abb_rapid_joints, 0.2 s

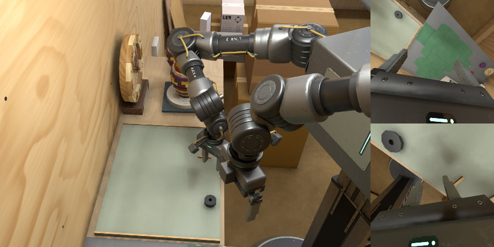R joints 76 43 -104 131 -79 -23 -30, 349 -267 87, -1 0 -100, 47 -88 0, 48. L joints 146 -1 -135 110 -30 39 -161, 454 60 395, 0 0 -100, 0 100 0, 110. Torso joints 914. Base. Camera 741 461 1091, -26 -66 -70, -93 37 0
T_ROB_R: MoveAbsJ [75.9,42.8,-103.5,131.0,-79.1,-22.7,-30.5], vmax, fine, tool0;
T_ROB_R: g_MoveTo 47.7;
T_ROB_L: MoveAbsJ [145.6,-0.5,-135.5,110.2,-30.4,39.4,-161.1], vmax, fine, tool0;
T_ROB_L: g_MoveTo 110.0;
Set_torso [914.2];
Set_base [0.0,0.0,0.0];

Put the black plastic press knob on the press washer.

T_ROB_R: MoveAbsJ [81.9,32.2,-110.5,125.4,-73.2,-19.6,-26.2], vmax, fine, tool0;
T_ROB_L: MoveAbsJ [145.6,-0.5,-135.5,110.2,-30.4,39.3,-161.2], vmax, fine, tool0;
Set_base [-0.1,0.0,0.0];
